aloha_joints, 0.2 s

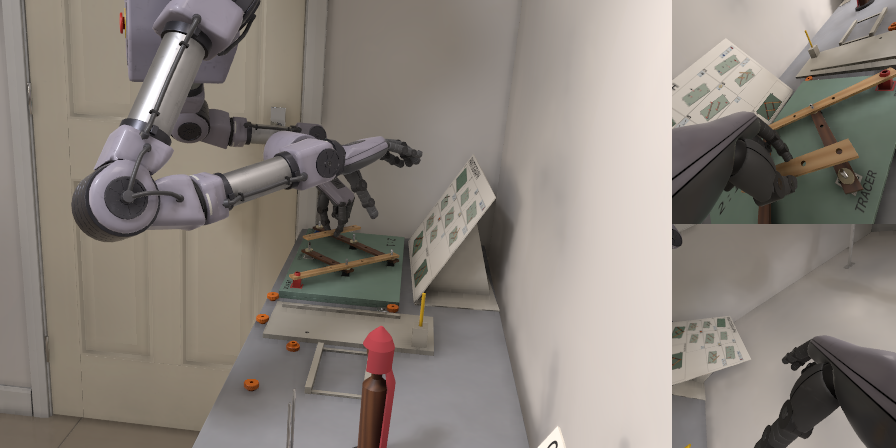R joints -35 30 140 -161 20 168, 351 -149 346, 70 8 -71, 60 48 64, 96, tips 15 -12 123, 26 105 124, 5 106 125, -16 106 122, -40 102 103. L joints -4 30 89 62 -64 -60, 408 374 83, 1 -1 -100, -63 77 -1, 7, tips 14 -31 124, 22 -61 125, 5 -45 63, -12 -43 56, -28 -40 51. Torso joints 579. Base. Camera -98 -1350 690, 27 91 -31, 96 -27 6
[-0.066, 0.523, 1.553, 1.084, -1.110, -1.053, 0.07, 0.014, -0.031, 0.124, 0.022, -0.061, 0.125, 0.005, -0.045, 0.063, -0.012, -0.043, 0.056, -0.028, -0.040, 0.051, -0.618, 0.520, 2.450, -2.815, 0.356, 2.938, 1.00, 0.015, -0.012, 0.123, 0.026, 0.105, 0.124, 0.005, 0.106, 0.125, -0.016, 0.106, 0.122, -0.040, 0.102, 0.103, 0.579, 0.000, 0.000, 0.000]

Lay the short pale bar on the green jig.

[-0.039, 0.524, 1.505, 1.101, -1.125, -1.108, 0.00, 0.019, -0.051, 0.118, 0.020, -0.042, 0.117, 0.005, -0.045, 0.063, -0.012, -0.043, 0.056, -0.028, -0.040, 0.051, -0.617, 0.517, 2.449, -2.811, 0.357, 2.933, 1.00, 0.015, -0.012, 0.123, 0.026, 0.105, 0.124, 0.005, 0.106, 0.125, -0.016, 0.106, 0.122, -0.040, 0.102, 0.103, 0.579, 0.000, 0.000, 0.000]
